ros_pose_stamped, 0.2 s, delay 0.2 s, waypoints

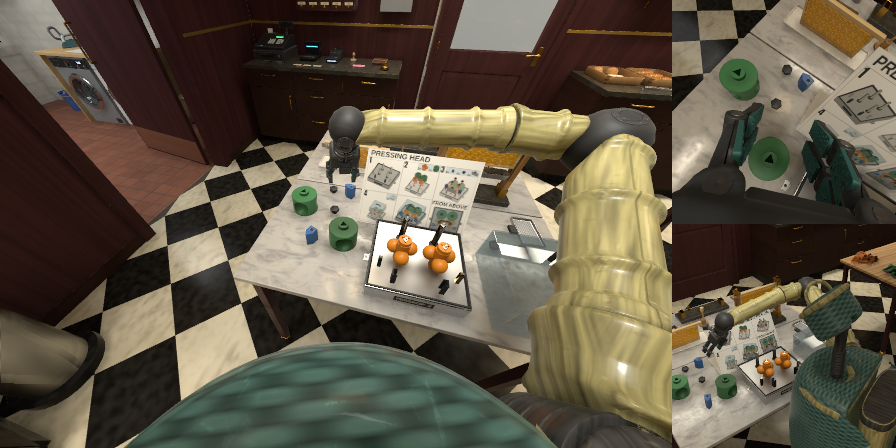R 748 -87 275, 49 -2 -87, -3 -100 0, 62. Base. Camera 130 -8 698, 68 -7 -73, -10 -100 0
pose: {position: {x: 0.7482, y: -0.0875, z: 0.2748}, orientation: {x: 0.968, y: -0.015, z: 0.252, w: 0.006}}
gripper: {position: 0.0617}
base: {forward: 0.0000, left: 0.0000, turn_left: 0.000}

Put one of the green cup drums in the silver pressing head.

pose: {position: {x: 0.7382, y: -0.0865, z: 0.2548}, orientation: {x: 0.971, y: 0.032, z: 0.239, w: -0.003}}
gripper: {position: 0.0847}
base: {forward: 0.0001, left: 0.0000, turn_left: -0.001}
